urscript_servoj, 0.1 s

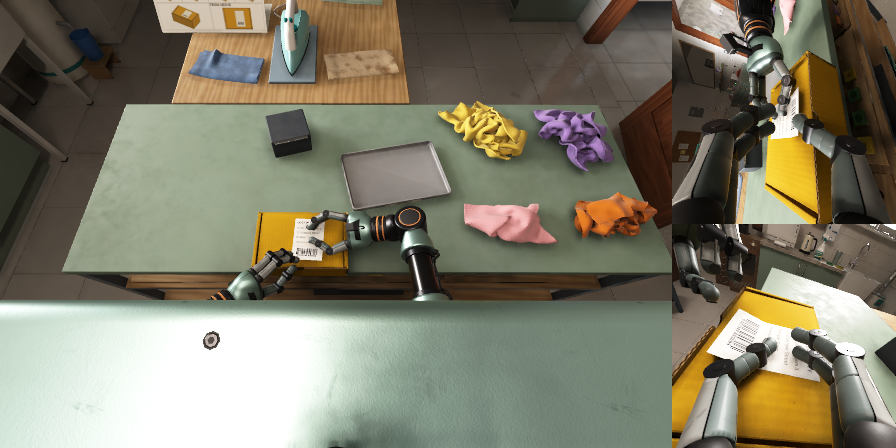R joints -4 -10 79 63 -81 -32, 389 54 942, 5 95 -31, 94 5 32, 15, tips 0 -16 145, 12 16 146, -12 17 146. L joints -44 8 114 88 -42 -78, 301 104 972, 62 -70 -34, -47 2 -88, 18, tips 0 18 146, 12 -17 146, -12 -17 147. Torso joints 889. Base. Head 0 66. Camera 107 1 1628, 41 0 -91, 0 -100 0
servoj([-0.0617, -0.1698, 1.3781, 1.1079, -1.4120, -0.5614]) # right
rq_move(224) # right
set_thumb([0.000, -0.016, 0.145]) # right
set_index([0.012, 0.016, 0.146]) # right
set_middle([-0.012, 0.017, 0.146]) # right
servoj([-0.7675, 0.1424, 1.9911, 1.5342, -0.7373, -1.3647]) # left
rq_move(218) # left
set_thumb([0.000, 0.018, 0.146]) # left
set_index([0.012, -0.017, 0.146]) # left
set_middle([-0.012, -0.017, 0.147]) # left
set_torso([0.889])
set_base([0.000, 0.000, 0.0000])
set_head([0.0017, 1.1504])

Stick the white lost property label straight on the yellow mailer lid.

servoj([-0.0595, -0.1666, 1.3670, 1.0960, -1.3986, -0.5748]) # right
rq_move(221) # right
set_thumb([0.000, -0.018, 0.146]) # right
set_middle([-0.012, 0.016, 0.146]) # right
servoj([-0.7641, 0.1425, 1.9907, 1.5298, -0.7381, -1.3584]) # left
set_base([0.000, 0.000, 0.0006])
set_head([0.0045, 1.1497])
